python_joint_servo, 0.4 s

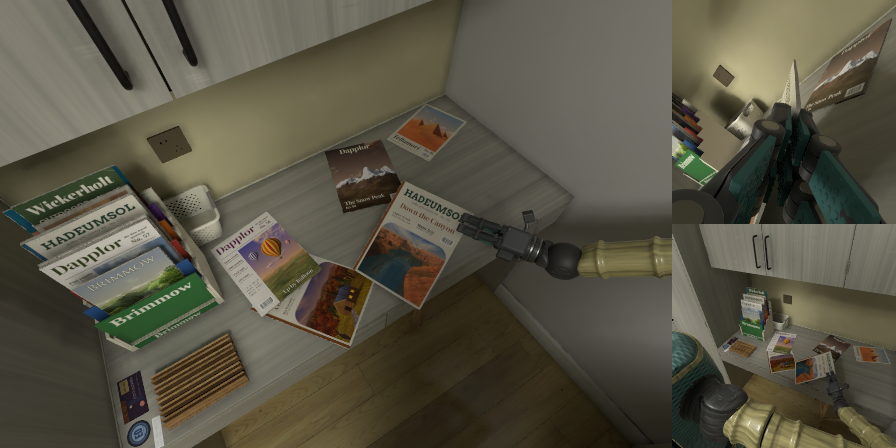R joints 65 81 70 109 77 -38 56, 668 -418 119, 85 53 -4, 20 -40 -90, 3. Torso joints 723. Base. Camera 340 66 909, 52 -20 -83, -46 -89 -7
arm.servo_j([1.127, 1.414, 1.221, 1.910, 1.336, -0.668, 0.984])
arm.gripper.move(0.003)
torso.move(0.723)
base.move(0.000, 0.000, 0.000)

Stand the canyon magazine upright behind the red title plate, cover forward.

arm.servo_j([1.245, 1.413, 1.289, 1.868, 0.860, -0.546, 1.162])
arm.gripper.move(0.000)
